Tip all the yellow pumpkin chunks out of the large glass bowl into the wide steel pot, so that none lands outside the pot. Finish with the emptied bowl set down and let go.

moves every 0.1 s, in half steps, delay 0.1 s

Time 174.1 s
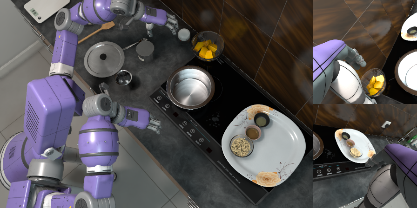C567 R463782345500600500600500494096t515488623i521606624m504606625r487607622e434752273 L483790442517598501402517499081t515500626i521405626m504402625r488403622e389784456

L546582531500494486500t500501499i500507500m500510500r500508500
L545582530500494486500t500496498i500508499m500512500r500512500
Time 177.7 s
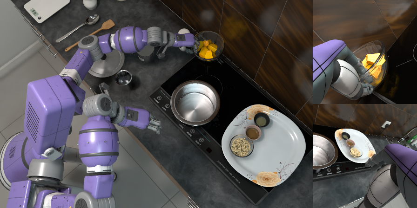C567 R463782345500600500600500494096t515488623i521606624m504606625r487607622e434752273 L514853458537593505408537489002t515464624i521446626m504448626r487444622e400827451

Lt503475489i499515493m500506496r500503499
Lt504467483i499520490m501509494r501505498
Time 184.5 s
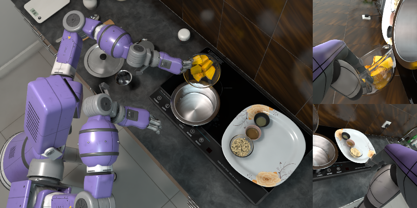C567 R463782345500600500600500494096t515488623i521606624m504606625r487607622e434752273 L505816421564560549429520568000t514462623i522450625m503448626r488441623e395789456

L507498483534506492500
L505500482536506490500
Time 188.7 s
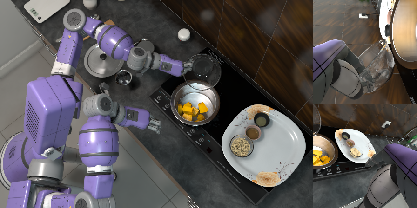C567 R463782345500600500600500494096t515488623i521606624m504606625r487607622e434752273 L504816420561561550427519566000t516462624i523449625m505448625r487441621e397784454

L481500528454478500500i498517492m501511494r501508496
L487500537455476499500
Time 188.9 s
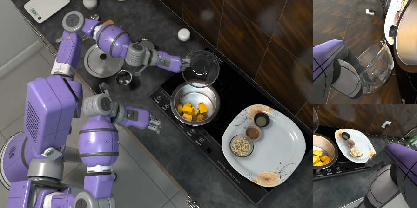C567 R463782345500600500600500494096t515488623i521606624m504606625r487607622e434752273 L502817422557570543422529556000t516462624i521449625m504448625r487441621e394790456

L494502544458476498500
L501504552456478497500i502515493m499508495
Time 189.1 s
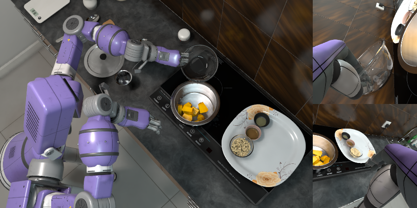C567 R463782345500600500600500494096t515488623i521606624m504606625r487607622e434752273 L501817426553577535418537543000t516462624i518448625m506449625r487443620e392799457

L511506556456478494500
L520512559457478493500t503469484i499517492r501506498
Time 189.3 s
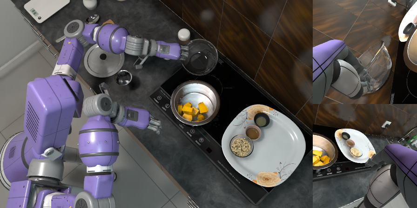C567 R463782345500600500600500494096t515488623i521606624m504606625r487607622e434752273 L501818432551582526415544529000t517462624i524448625m506449625r488443620e391807457

L532526567458478491500i494519490r501505498
L540544570463476490500
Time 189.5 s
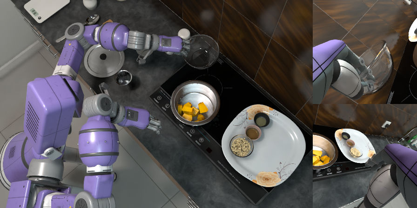C567 R463782345500600500600500494096t515488623i521606624m504606625r487607622e434752273 L504820438551584516414550514000t517462624i524448625m505448625r488443620e390811457

L540568563475478490500i497518491m500509495e508504498
L537588552487482491500e512526493
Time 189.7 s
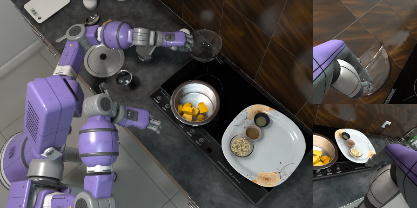C567 R463782345500600500600500494096t515488623i521606624m504606625r487607622e434752273 L508826446553584510415553500000t516461623i520448625m505449625r488444620e390813456

L523594530e513554487
L512588511502496497500e507568483
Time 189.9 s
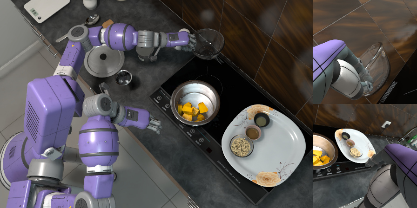C567 R463782345500600500600500494096t515488623i521606624m504606625r487607622e434752273 L512837451554584510416554493000t517461623i521447625m506449625r488444620e391815456

L503568502e503554485
L501548498e501538488
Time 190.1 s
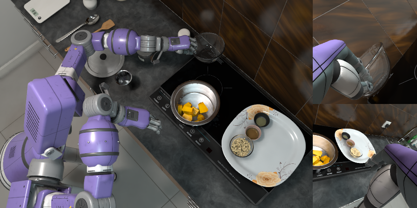C567 R463782345500600500600500494096t515488623i521606624m504606625r487607622e434752273 L513846452553584511416554492000t517461623i521447625m506449625r488444620e392822454

L499532497e501526491
L498522499e500520493
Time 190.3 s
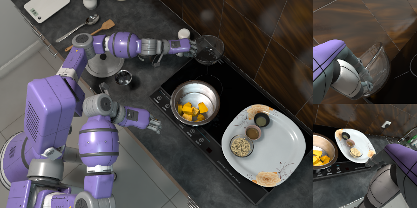C567 R463782345500600500600500494096t515488623i521606624m504606625r487607622e434752273 L513851452554584511416554492000t517461623i521447625m506449625r488444620e392826453

Le501512496
hold
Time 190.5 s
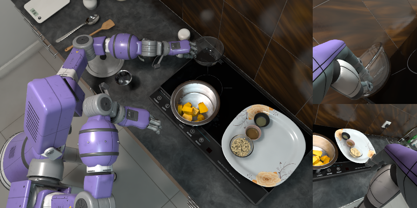C567 R463782345500600500600500494096t515488623i521606624m504606625r487607622e434752273 L513853452554584511417555493000t517461623i521447625m506449625r488444620e392828452

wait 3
L501500498
Lt501469484r500503499
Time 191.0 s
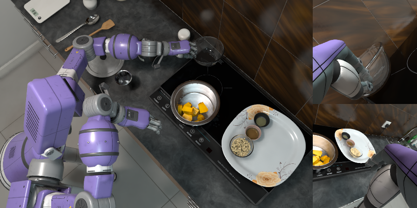C567 R463782345500600500600500494096t515488623i521606624m504606625r487607622e434752273 L513853451554584512417555493000t517461623i521447625m506449625r488444620e392828452

hold
hold
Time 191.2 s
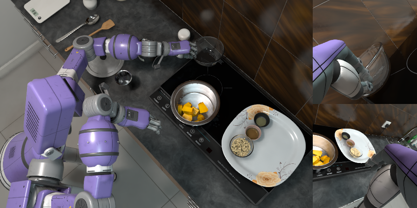C567 R463782345500600500600500494096t515488623i521606624m504606625r487607622e434752273 L513853451554584512417555493000t517461623i521447625m506449625r488444620e392828452

L500500500500500500500t500484494i499510496m499504498r500501499
Lt501500500i500501500m500501500r500501500
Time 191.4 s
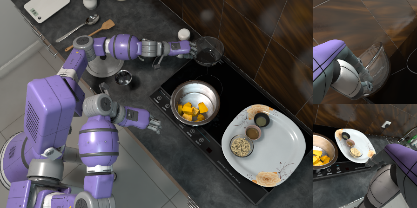C567 R463782345500600500600500494096t515488623i521606624m504606625r487607622e434752273 L513853451554583512417555493000t516461623i521447625m506449625r488444620e392828452

Lt500501500i500499500m500499500r500499500
Lt500501500i500498500m501499500r500499500
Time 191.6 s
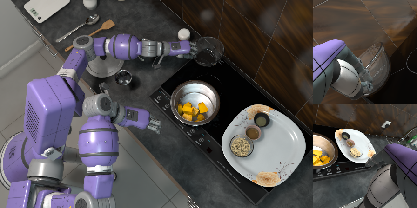C567 R463782345500600500600500494096t515488623i521606624m504606625r487607622e434752273 L513853451554584512416554493000t516462624i521447626m505448625r488443620e393828452

Lt500500499m501498499r500498499
Lt500501499i500497500m501497500r500498500
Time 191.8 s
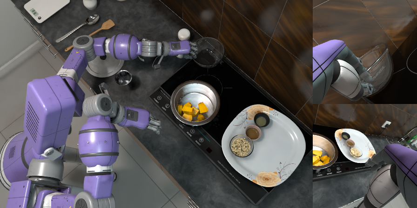C567 R463782345500600500600500494096t515488623i521606624m504606625r487607622e434752273 L513853451554584512417555493004t516465624i521446626m506447625r488441620e393828452

Lt500505500i500492500m499492500r500493501
Lt499506501i500493500r500493501
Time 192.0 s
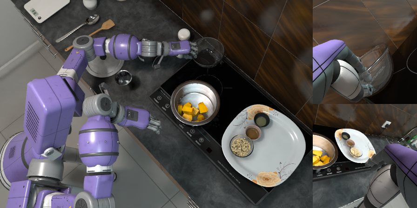C567 R463782345500600500600500494096t515488623i521606624m504606625r487607622e434752273 L513853451554583512417555493007t516466624i521444626m507445625r488440620e392828452

Lt499503501m498495501
L500502500t499500500r500500501
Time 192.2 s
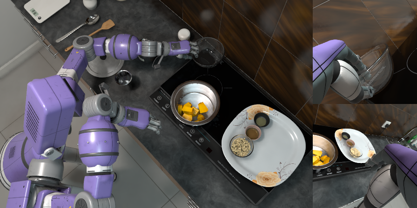C567 R463782345500600500600500494096t515488623i521606624m504606625r487607622e434752273 L513853451554583512417555493016t516470624i521438626m506440625r488434621e392828452

L496492499t500501500i500497500m499496500r499499501
L491476499r499500501
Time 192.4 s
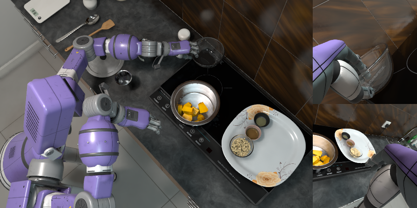C567 R463782345500600500600500494096t515488623i521606624m504606625r487607622e434752273 L513853451554584512417555493017t515470624i521438626m505438626r488434621e392829452

L484458499t500504500i500495500m500495500r500497500
L475440498t500504500i500495500m500495500r500497500
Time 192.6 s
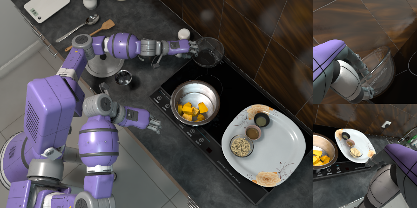C567 R463782345500600500600500494096t515488623i521606624m504606625r487607622e434752273 L512849451554583512417555493021t515471624i521435626m504435625r487434622e392827453

L467424495t500504500i500496500m500496500r500497500
L460410495t500505500i500495500m500495500r500495500
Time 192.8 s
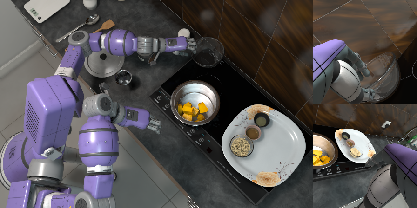C567 R463782345500600500600500494096t515488623i521606624m504606625r487607622e434752273 L509842451554583512417555493027t515474624i521432626m504432625r487431622e389823454

L453408495
L444412494t500506500i500494500m500494500r500494500
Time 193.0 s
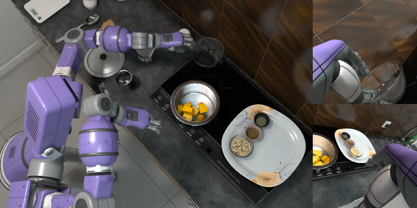C567 R463782345500600500600500494096t515488623i521606624m504606625r487607622e434752273 L504832450554583512417555493032t515477624i521429626m504429625r487428622e386819456

L441428494t500504500i500497500m500497500r500497500
L446448495t500507500i500494500m500493500r500494500
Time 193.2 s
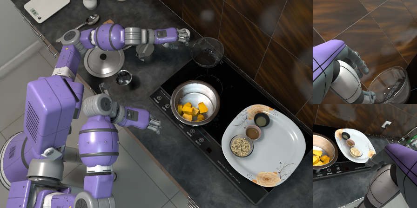C567 R463782345500600500600500494096t515488623i521606624m504606625r487607622e434752273 L498823449554583512417555493039t515480624i521426626m504426625r487425622e383821455

L463470497
L484488499
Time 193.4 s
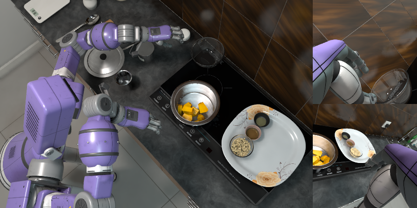C567 R463782345500600500600500494096t515488623i521606624m504606625r487607622e434752273 L492818449554583512417555493045t515483624i521423626m504423625r487422622e380824455

hold
hold
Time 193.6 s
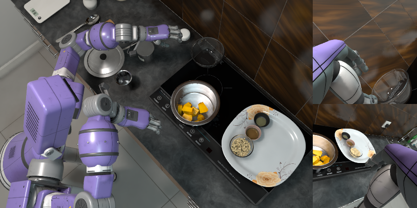C567 R463782345500600500600500494096t515488623i521606624m504606625r487607622e434752273 L491818449554583512417555493049t515485624i521421626m504420625r487420622e380825454

hold
hold
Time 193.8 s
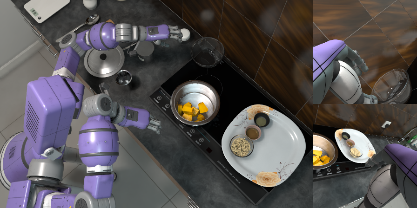C567 R463782345500600500600500494096t515488623i521606624m504606625r487607622e434752273 L491818449554583512417555493050t515485624i521421626m504420625r487420622e380825454

hold
hold
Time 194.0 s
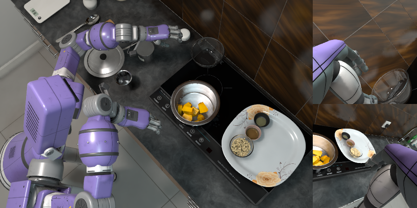C567 R463782345500600500600500494096t515488623i521606624m504606625r487607622e434752273 L491818449554583512417555493050t515485624i521421626m504420625r487420622e380825454

hold
hold
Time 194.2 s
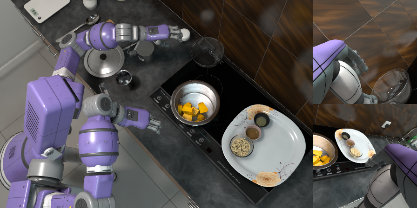C567 R463782345500600500600500494096t515488623i521606624m504606625r487607622e434752273 L491818449554584512417555493050t515485624i521421626m504420625r487420622e380825454

done
